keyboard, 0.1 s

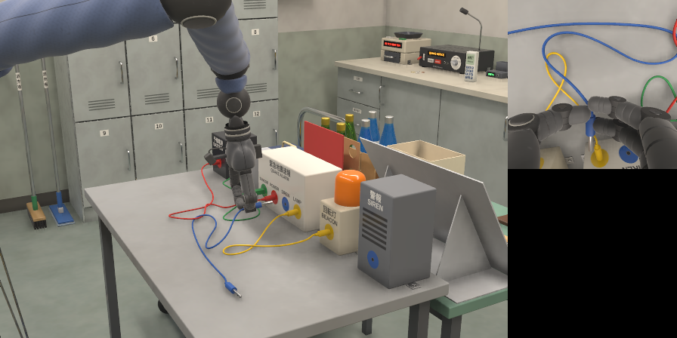R -24 544 1408, 10 99 2, -20 0 98, 0, tips 0 -14 160, 15 3 160, -15 12 160. Camera 620, -1 30 95, 100 2 0

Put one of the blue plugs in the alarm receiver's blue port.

> d5 f6 w17 i1 q4 thumb 0 0 2 index 0 0 1 middle 0 1 2
